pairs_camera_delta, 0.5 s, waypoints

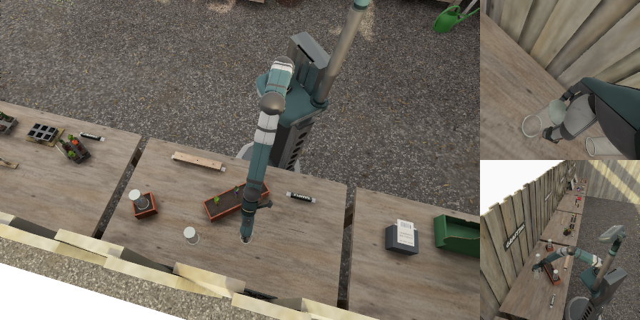R 32 328 1241, -2 45 89, -25 86 -45, 41, tips 15 9 125, 15 85 126, 6 43 74. Base. Camera 1376, 2 -46 -89

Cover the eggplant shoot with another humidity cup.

grip=-9 thumb thumb_x=+0 thumb_y=+6 thumb_z=+0 index index_x=+0 index_y=-8 index_z=+0 middle middle_x=+0 middle_y=+0 middle_z=+0 | base forward=-1 left=+0 turn_left=+0.0
